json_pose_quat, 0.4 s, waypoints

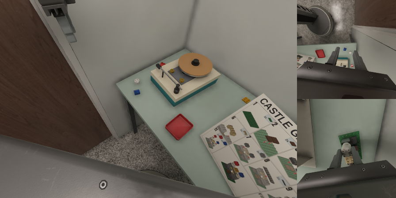R 413 -567 113, 0 0 -100, 84 -54 0, 30. L 450 330 404, 0 0 -100, 83 55 0, 42. Base. Camera 120 17 626, 56 13 -82, 23 -97 0
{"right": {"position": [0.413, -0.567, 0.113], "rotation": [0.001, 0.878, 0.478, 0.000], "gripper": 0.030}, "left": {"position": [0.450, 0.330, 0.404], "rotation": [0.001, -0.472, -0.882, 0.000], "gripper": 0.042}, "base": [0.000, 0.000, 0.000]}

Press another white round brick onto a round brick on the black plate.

{"right": {"position": [0.413, -0.567, 0.103], "rotation": [-0.001, 0.878, 0.478, 0.002], "gripper": 0.000}}
